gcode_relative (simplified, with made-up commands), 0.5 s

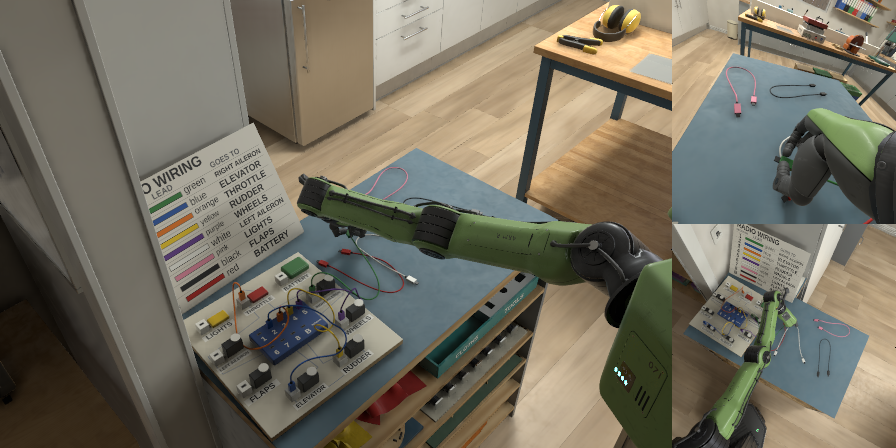R 351 -710 912, 7 -24 -97, -99 -8 -6, 2, tips 18 34 106, 19 58 107, 6 45 64, -10 42 57. Base. Camera 638 396 1941, -17 -73 -66, -96 26 -4

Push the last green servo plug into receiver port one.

G91 G1 X-0.3 Y0.6 Z33.8 A0.0 B0.0 C0.0 S0.0
